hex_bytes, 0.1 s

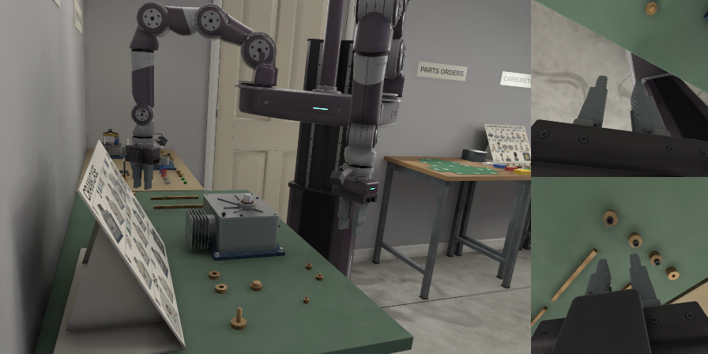R -361 352 1264, 1 100 0, -95 1 30, 28. L 231 325 937, 0 100 0, -60 0 80, 32. Base. Camera 426, 2 23 97, 100 -8 0

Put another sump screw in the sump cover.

78D8CD8327F77FD7EFB4D800800800800800800A7F800800800
